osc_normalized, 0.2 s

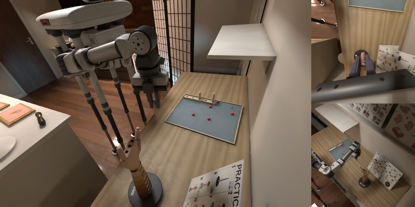R 711 -220 365, 0 1 -100, 90 45 0, 15. Base. Camera 1012 -512 680, -57 56 -60, 76 63 -14

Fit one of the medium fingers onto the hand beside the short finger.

[0.062, -0.281, 0.074, 0.007, 0.000, -0.057, 1.00, 0.000, 0.000, 0.000]
